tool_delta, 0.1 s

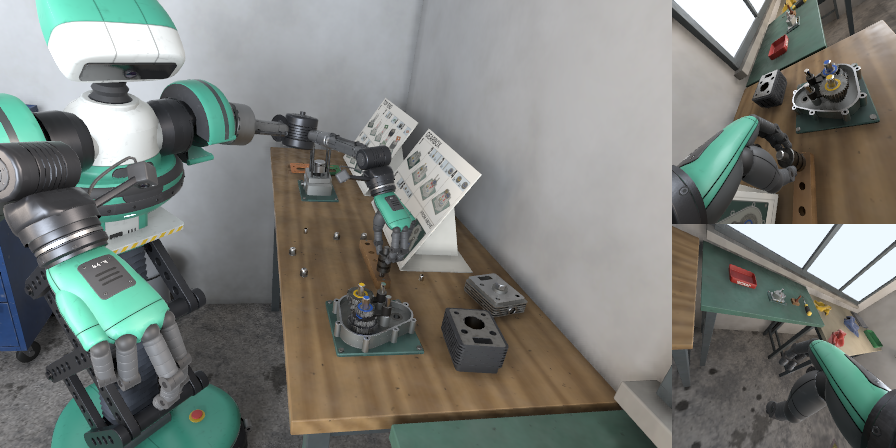R -164 351 345, 0 100 1, 86 1 -52, 58, tips 15 10 125, 24 83 125, 6 84 126, -10 40 66, -22 39 59. L 162 492 897, -1 100 0, -59 -1 81, 24, tips 15 -27 124, 24 -66 125, 7 -66 125, -10 -40 62, -21 -39 55. Base. Camera 574, 4 43 90, 100 -10 0

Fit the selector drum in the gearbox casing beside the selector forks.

R500500500500500500501t500500500i500500500m500500500r500500500l500500500 L513479470500500502485t503474491i498513496m500513495r500500497l500500498 B500500500
